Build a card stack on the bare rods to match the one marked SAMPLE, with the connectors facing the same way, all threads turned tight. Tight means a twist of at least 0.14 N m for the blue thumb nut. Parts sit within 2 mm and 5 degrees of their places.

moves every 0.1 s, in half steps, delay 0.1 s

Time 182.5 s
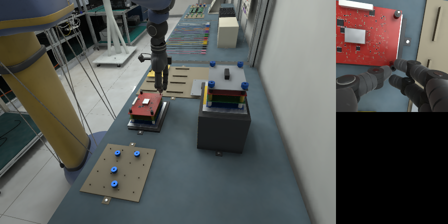C538 R481606432497599510516490598000t500488676i515513679m485505676e444476333

R497508503
R497508503
R499508503t500505498i500488495
R499506503
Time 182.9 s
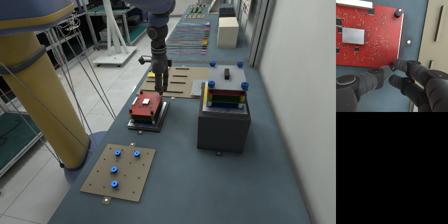C538 R481608432497599510516490598000t500488676i515513679m485505676e445477334

R496506501
R496506501
hold
hold
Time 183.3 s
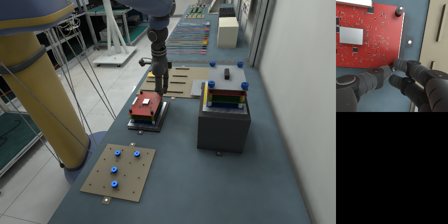C538 R481610432497599510516490598000t500488676i515512679m485505676e445478334

hold
Rt500503499i500494498
Rt500501500i500499500
Rt500498500i500502500m500502500
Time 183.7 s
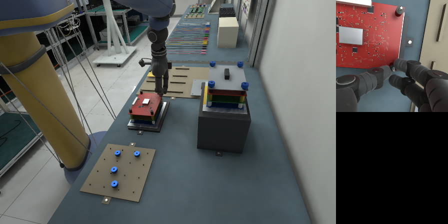C538 R481610432497599510516490598000t500487677i515513679m485505676e445478334

Rt500497500i500503500m500503500
Rt500496499i500503499m500505500
Rt500495500i500504499m500507501
Rt500497500i500503499m500507501
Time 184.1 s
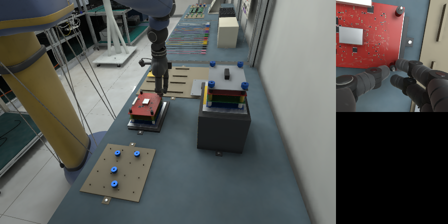C538 R481610432497599510516490598007t500483676i515516679m485510676e445478334

Ri500501500m500506502
Rm500504501
Rm500503501
hold
hold
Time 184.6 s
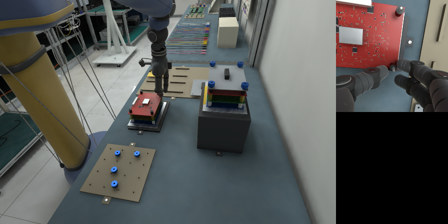C538 R481610432497599510516490598012t500482676i515517679m485516678e445478334

R499478503t500492500i500507499m500508500
R504460505500496500500
R525448517499480498500t500494500i500506500e522468516
R548450533497460499500e546468538
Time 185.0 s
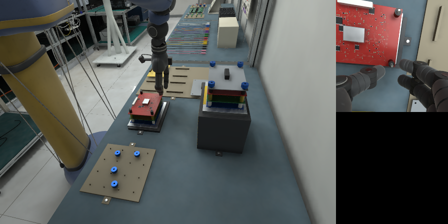C538 R483604433497599510510490599026t500475676i515523678m485523678e446474335

R574466547496440499500e570480568
R590486557495428497500e580486583
R593496558494424496500e581484594
R593496558496422495500e571482590
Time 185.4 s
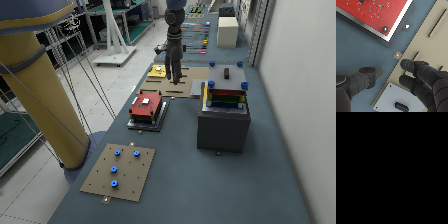C538 R501600444495600505461493592027t500475676i515524678m485524678e462470352

R591496559498422494500e566486592
R591496559498424492500e559488592
R590500557498426492500e552486590
R587506556499426492500e548490590
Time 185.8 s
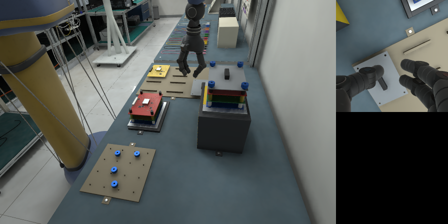C538 R522600457496600501416497555027t500475676i515524678m485524678e476466372

R572528546500438494500e535504575
R550550532500456494500
R526552517501476496500
R508542506501490497500
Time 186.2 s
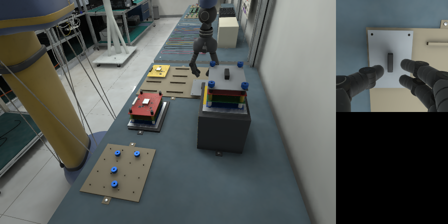C538 R534609464499600500403499522027t500475676i515524678m485524678e482469386

R496524501
hold
hold
R499496503
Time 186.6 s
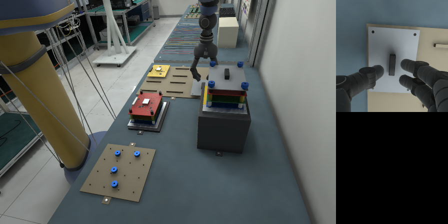C538 R534612464499600501402499521027t500475676i515524678m485524678e482471386

hold
hold
R497508503499500498500
R497520505
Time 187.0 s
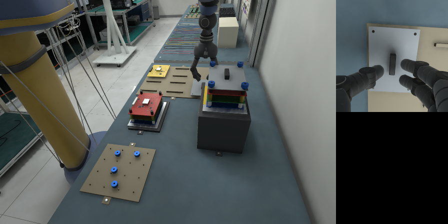C538 R534613465500600500402500521027t500475676i515524678m485524678e482471386

R496532508
R496540508
R497536505
R499524503499500498500
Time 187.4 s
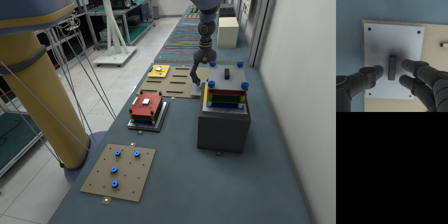C538 R534621465500600500402500521027t500475676i515524678m485524678e482477389

R496510501
R496502501
hold
Rt500504500i500495500m500497500
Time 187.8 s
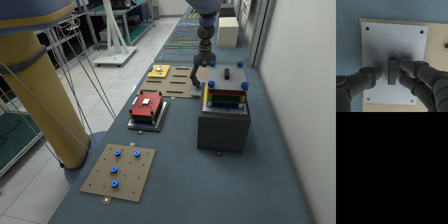C538 R534623465501600500402501521027t500475676i515524678m485524678e482478389

Rt500505500m500496500
Ri500494500
Rt500505500i500494500m500496500
Rt500505500i500495500m500496500
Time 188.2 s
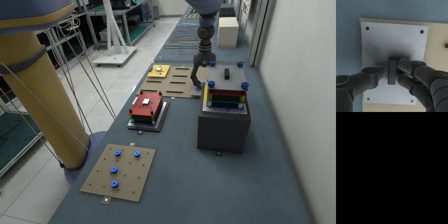C538 R534623465501600500402501521017t500480676i515518678m485520678e482478389

Rt500505500i500494499m500496500
Rt500505500i500499499m500496500
Rt500499500m500496501
Rt500501499i500499499m500501500
Rt500506497i500494498m500497498
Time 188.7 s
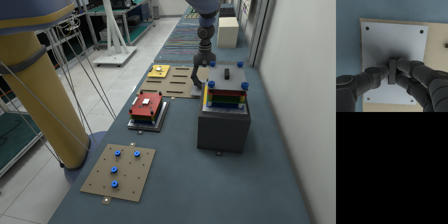C538 R534623465501600500402501521012t500482677i515517678m485517679e482478389

Rt500513495i500490497m500493496
Rt500516494i500487496m500489496
Ri500488496
Rt500514494
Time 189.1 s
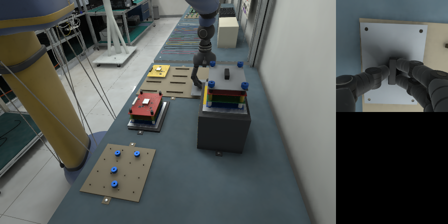C538 R534623465501600500402501521008t500485676i515515678m485516678e482478389

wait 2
R498480501
R498460501e503476495
R496438501
R491426499
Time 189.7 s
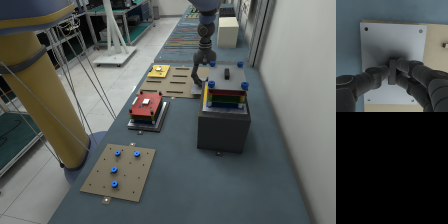C538 R534618465501600500402501521008t500485676i515515678m485516678e482473387

R475424487
R456434474
R435454462
R423470456e468482433
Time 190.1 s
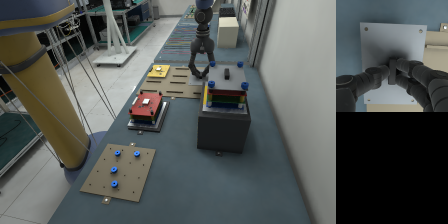C538 R528603461502600500402501521008t500485676i515515678m485516678e478465376

R414486450e466488433
R414492448e461494431
R410496443501500502500e456498428
R416494441
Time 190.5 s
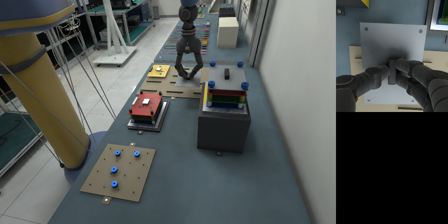C538 R510601450502600500402501521008t500485676i515515678m485516678e469462360

R416498435
R421496433
R424498428
R428498427e435496429
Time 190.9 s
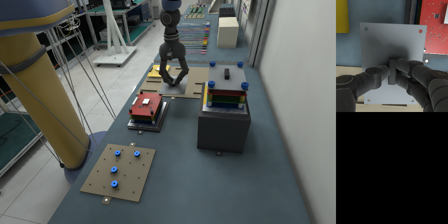C538 R492601434501600501402501521008t500485676i515515678m485516678e456462343

R430498428
R435496431
R450494445
R468496466
